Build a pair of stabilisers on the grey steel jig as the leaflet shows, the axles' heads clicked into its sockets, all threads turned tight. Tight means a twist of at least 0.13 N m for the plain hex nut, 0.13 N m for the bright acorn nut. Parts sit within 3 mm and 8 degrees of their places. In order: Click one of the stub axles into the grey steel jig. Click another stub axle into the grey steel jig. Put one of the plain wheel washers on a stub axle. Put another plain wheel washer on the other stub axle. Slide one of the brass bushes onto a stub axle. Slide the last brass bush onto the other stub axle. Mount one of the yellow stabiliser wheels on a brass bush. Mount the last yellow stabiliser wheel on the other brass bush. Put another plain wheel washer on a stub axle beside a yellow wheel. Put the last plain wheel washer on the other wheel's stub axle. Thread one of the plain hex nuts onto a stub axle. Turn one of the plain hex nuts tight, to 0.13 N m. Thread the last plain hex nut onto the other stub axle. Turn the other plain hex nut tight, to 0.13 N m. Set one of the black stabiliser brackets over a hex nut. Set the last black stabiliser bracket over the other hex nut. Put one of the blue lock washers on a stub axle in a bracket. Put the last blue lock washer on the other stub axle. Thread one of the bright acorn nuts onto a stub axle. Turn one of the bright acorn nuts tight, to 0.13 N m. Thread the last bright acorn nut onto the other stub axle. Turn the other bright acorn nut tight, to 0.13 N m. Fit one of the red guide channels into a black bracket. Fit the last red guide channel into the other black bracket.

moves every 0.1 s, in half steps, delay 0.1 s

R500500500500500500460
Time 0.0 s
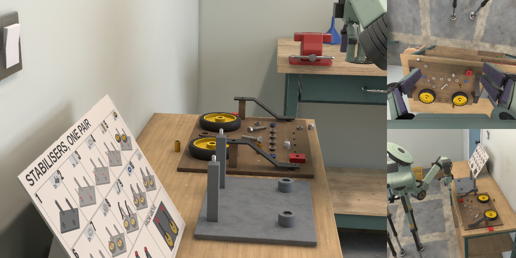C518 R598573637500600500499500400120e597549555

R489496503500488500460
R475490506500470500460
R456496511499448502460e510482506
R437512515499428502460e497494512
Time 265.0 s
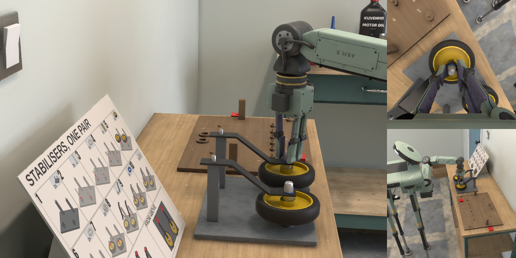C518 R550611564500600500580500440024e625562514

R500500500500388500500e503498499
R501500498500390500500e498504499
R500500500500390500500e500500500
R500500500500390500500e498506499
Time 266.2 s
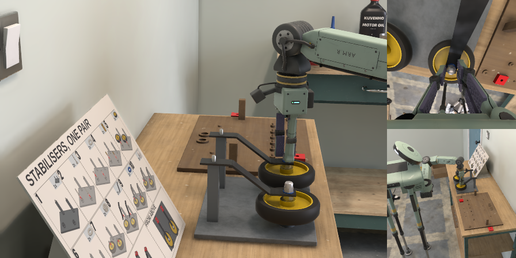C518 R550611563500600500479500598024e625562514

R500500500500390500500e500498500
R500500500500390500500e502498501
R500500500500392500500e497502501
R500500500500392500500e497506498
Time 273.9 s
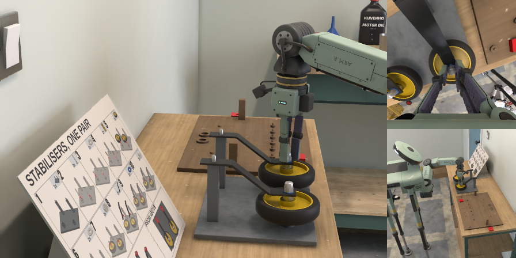C518 R550612563500600500559500581016e622571512

R502500501500602500500e500500500
R502500501500602500500e502496501
R502500501500602500500e500500500
R502500501500602500500e497508498
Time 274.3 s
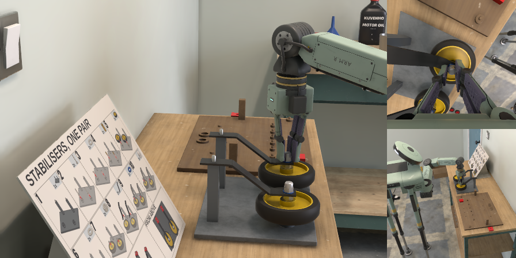C518 R550612563499600500598501520016e622570512

R502500501500602500500e500500500
R503500499500596500500
R503500499500588500500e503492502
R503500499500570500500
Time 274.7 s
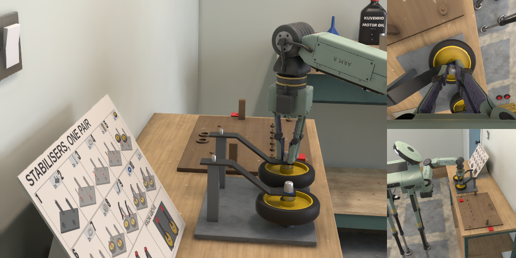C518 R550612564499600500586501449016e621572511

R503500499500558500500e497504501
R501498498498548499500
R501498498498536499500e499496502
R501498498500520500500
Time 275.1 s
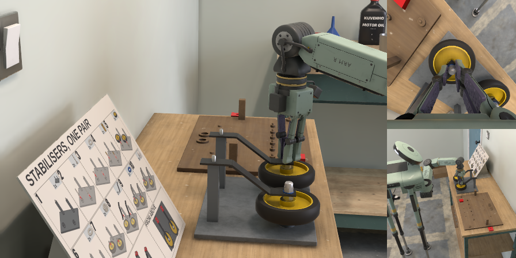C518 R550612564500600500556500417016e621572511

hold
hold
R501500498498500499510
hold
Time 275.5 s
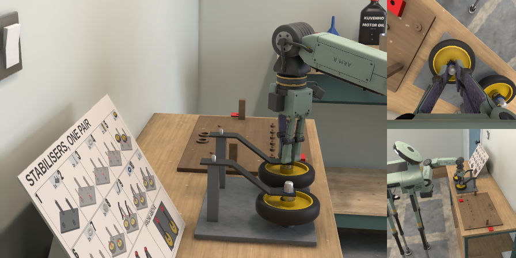C518 R550612564500600500548501412016e622571511

hold
hold
R500494500
R500474500
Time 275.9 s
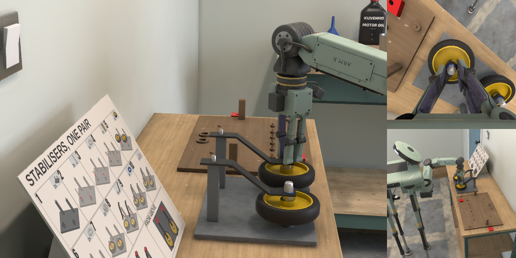C518 R550612563500600500548500412026e621571512

R503456507500502500521
R512460538500514500500e487476513
R522478572500528500500e473480517
R529500598500536500500e462490517
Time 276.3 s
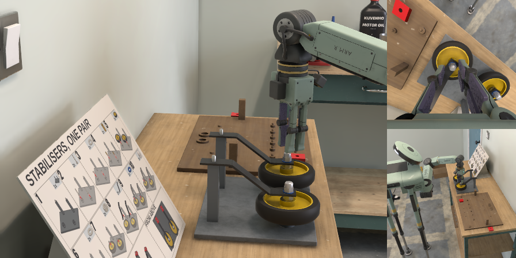C518 R551605566500600500545500411034e620567513

R535518608501540498500e450496521
R535530608501542498500
R535538608500542500500
R534548602502540501500
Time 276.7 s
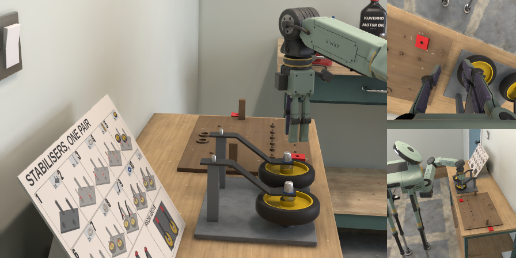C518 R558607588500600499518499402047e610566518

R530556593503536499500
R523562573503528499500
R515560549501518498500
R507542523
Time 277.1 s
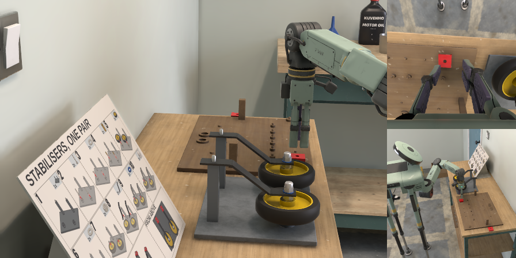C518 R563619608500600499492499400047e596568524

R502518508502502501500
R500506500e505498496
hold
hold
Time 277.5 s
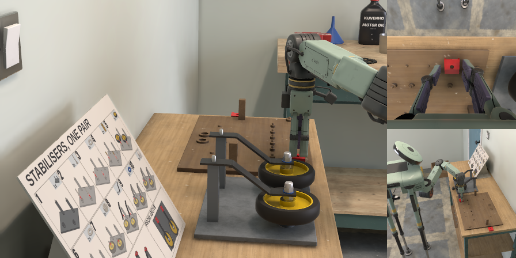C518 R564624611500600500488500401047e593570526

R500500500
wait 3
R500506500
R500514500
R500518500
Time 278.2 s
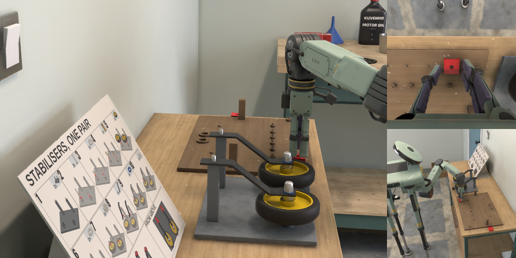C518 R564625611500600500488500401047e593570526

R500516500
R501514498
R500510500501500498479
hold
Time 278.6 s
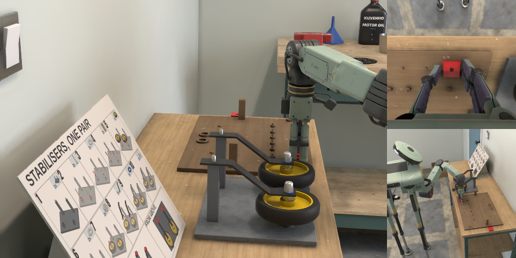C518 R564628611500600500488500401047e593572525

R500502500500500500500
hold
hold
R500500500
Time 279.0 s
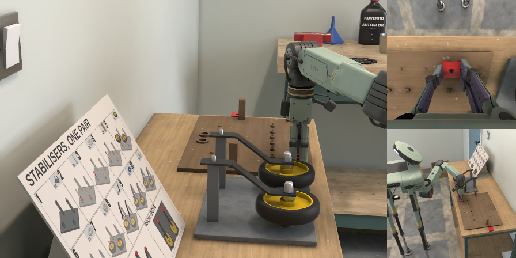C518 R564629611500600500488500401035e593572525

hold
hold
R500498500
R500490500
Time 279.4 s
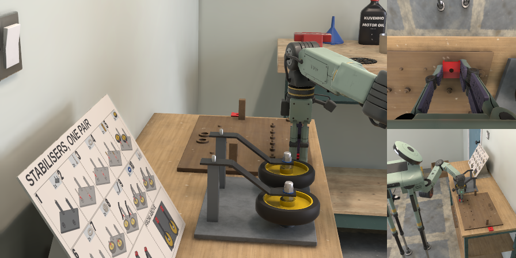C518 R564629611500600500488500401035e593572525

R498478499500498500500
R491452488500486500500
R480428471500470500500
R464418448500444500500
